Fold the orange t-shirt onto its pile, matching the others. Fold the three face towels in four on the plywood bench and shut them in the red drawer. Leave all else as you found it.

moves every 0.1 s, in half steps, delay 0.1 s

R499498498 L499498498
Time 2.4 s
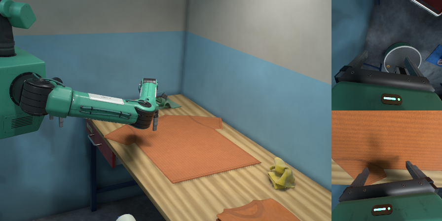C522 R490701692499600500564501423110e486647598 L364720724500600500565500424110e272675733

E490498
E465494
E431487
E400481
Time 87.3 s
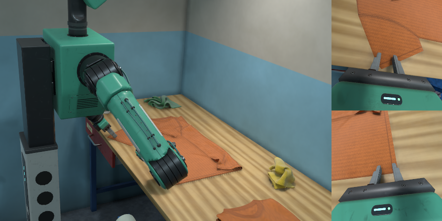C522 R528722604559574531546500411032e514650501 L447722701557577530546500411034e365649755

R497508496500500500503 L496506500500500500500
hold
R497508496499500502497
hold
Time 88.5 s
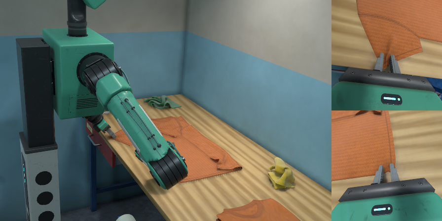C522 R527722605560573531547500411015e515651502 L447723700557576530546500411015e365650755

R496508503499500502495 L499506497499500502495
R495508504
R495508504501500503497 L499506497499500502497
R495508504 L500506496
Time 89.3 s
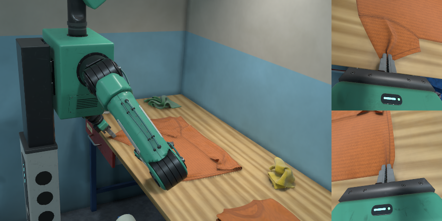C522 R526722606560573531546500411004e514652503 L448723699557576530546500411004e365651754

hold
hold
R501500503493500514500 L515488506494500511500e522490514
R504492505487500525500 L531468514489500521500
R510482507485500528495 L540456519487500525500
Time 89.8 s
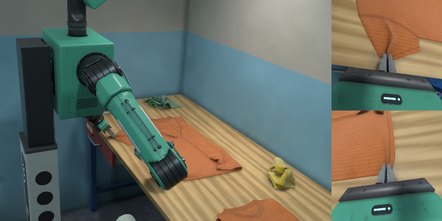C522 R526722607558576530546500411003e515652504 L449722700555578529546500411004e367650755

R509476505484500530500 L535452518486500527500
R507474504485500528500 L534452518487500525500
R507476504485500528500e534476522 L535452516487500525500
R510478507486500527500e534480527 L533456515487502525500
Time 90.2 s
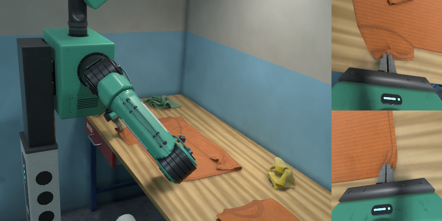C522 R528718608540589521546500411002e522648507 L457712704539590521547500412004e375645761

R512480506486500527500 L532458517487502525500
R512482506487500525500 L532460517488500523500
R512482506487500525500 L532458517488500523500
R511482506487500525500 L530460516488500523500
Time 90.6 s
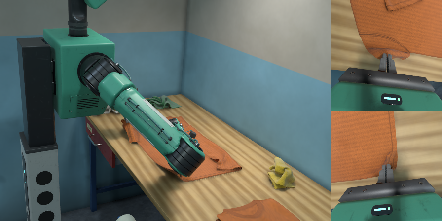C522 R531714610522597512547500412002e528644512 L465703708523597512546500411004e385642764

R512482506485502524500 L530460516488500523500
R514482507485502524500 L531458514488500523500
R512484506487500525500 L533458515488500523500
R517484507486500527500 L537466519488500523500
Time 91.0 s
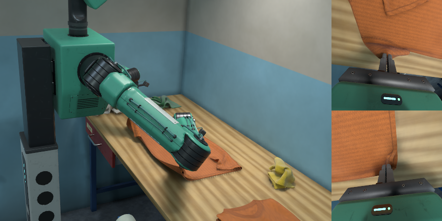C522 R534710612504600501546500411002e533643518 L472695712506600503546500411004e394640766

R520486510486500527500 L539472520488500523500
R520486510486500527500 L543474522487500525500
R520486510486500527500 L543474522487500525500e566494494
R521486511486500527500 L543472522489500526500e567484497
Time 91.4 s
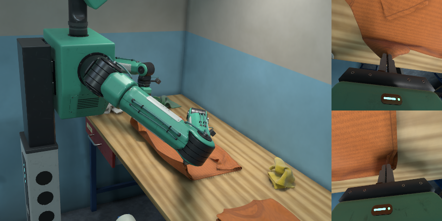C522 R538707614484598491547500412002e537642526 L481688716488599493546500411004e406639765

R522488509484502526500 L543476522491500522500e567474497
R520494508487502520500 L543492522493500514500e556478496
R518500509493500514500 L543508522496500507500e547480495
R515502510494500511500 L543516522498500504500e544484494
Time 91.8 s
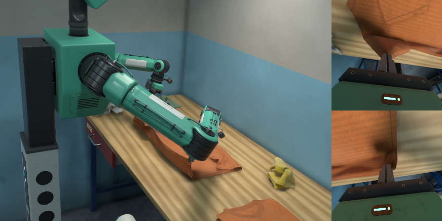C522 R543705616466592482546500411001e540643536 L491684721472595485546500411004e419635765

R516502508495500509500 L544516523498500504500e544490489
R516504508495500509500 L544516523498500504500
R519504507494500511500 L544518523498500504500
R516506508495500509500 L541524521
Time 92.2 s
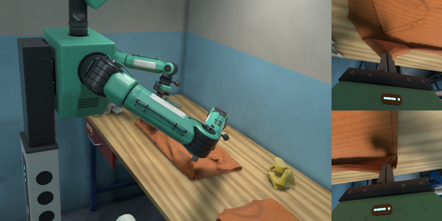C522 R547706618459588478546500411001e541643542 L500688726469594484546500411004e428633763

R514508507497500505500 L537528519
R512508506 L535530518
R512508506499500502500 L536530517500500500500
R512510506498500504500 L536530517
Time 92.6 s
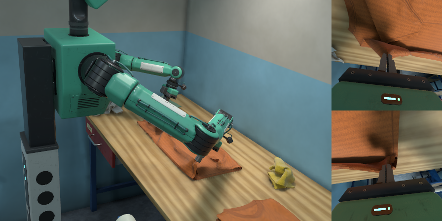C522 R551708620454586476547500411001e542644547 L509694731468593483546500411004e435635759

R514510507498500504500 L537532519502500501500
R514512507498500504500 L537538519
R514516507 L536542517500500500500
R514518507497500501500 L534544518
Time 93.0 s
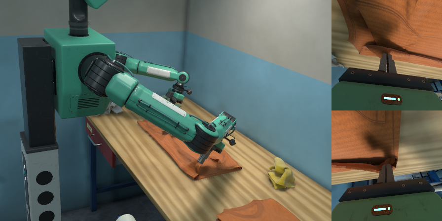C522 R554710622451584475546500411001e542645552 L517701735467593483546500411004e443637754

R515516506 L530540516
R507508504500500500500 L518524509
hold
hold
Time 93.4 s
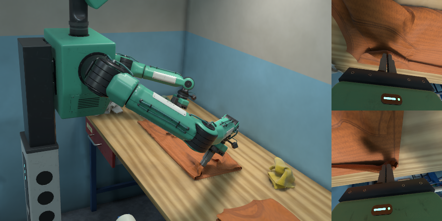C522 R557714623451583474546500411001e542646556 L524710739466592482546500411004e450639748

R498498499
hold
hold
hold
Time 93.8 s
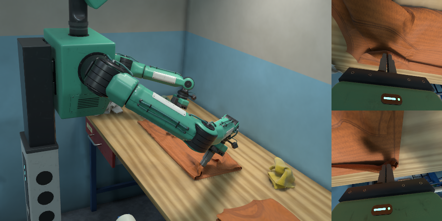C522 R557714623451583474546500411001e542646556 L524710739467593483546500411004e450639748

L498498499
hold
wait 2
R504502502499500502500e503496515 L505504503
R511508506e505496525 L512512506
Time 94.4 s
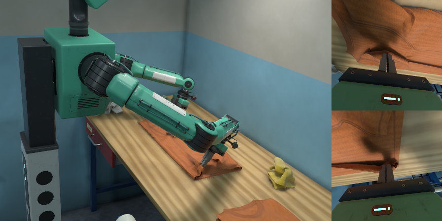C522 R557714623451583474546500411001e542646556 L524710739467593483546500411004e450639748

R514510507 L516514508501500498500
R512510506 L515514510
R513508505500500500500 L513512509
R513508505 L514512507502500496500
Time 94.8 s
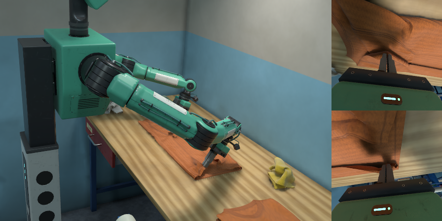C522 R560716625450582474546500411001e543646560 L527713741467593483546500411004e454640745

R515508506 L516514508
R515510506500500500500 L517514511502500496500
R515510506 L520514510503500495500
R513510505 L518512509503500495500
